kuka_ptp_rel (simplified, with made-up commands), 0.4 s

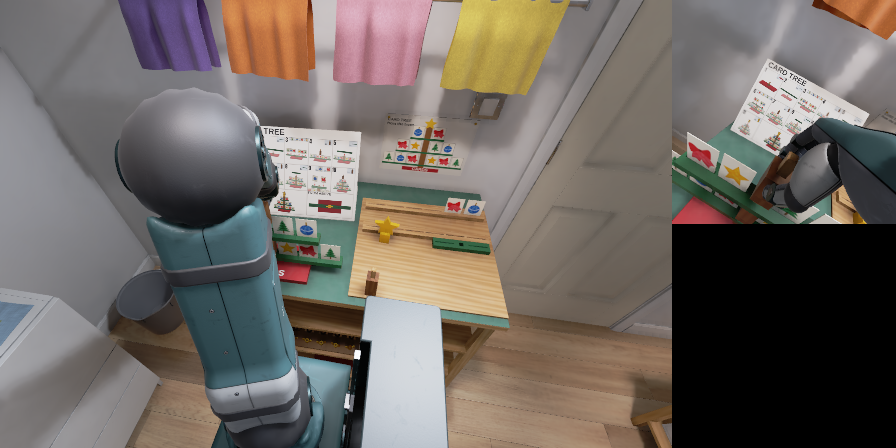R joints 71 8 128 5 25, 246 -449 1086, 26 1 -96, 0 -100 -1, 27, tips 15 24 124, 21 65 126, 4 66 125. Torso joints 699. Base. Head -80 47. Camera -46 94 1650, 12 -67 -73, -98 -17 0

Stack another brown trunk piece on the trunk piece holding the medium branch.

PTP_REL {A1 -0.15, A2 0.60, A3 0.25, A4 -0.84, A5 0.12}
GRIP(12.1)
